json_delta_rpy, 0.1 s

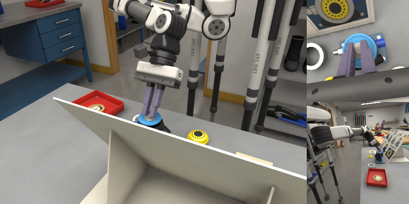R 740 115 112, 55 14 -83, 23 -97 -1, 11. Camera 1105 471 462, -62 -58 -53, -67 74 -3

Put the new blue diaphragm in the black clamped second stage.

{"arm": {"position": {"x": -0.1, "y": 0.5, "z": -3.1}, "grip": 0.07}}
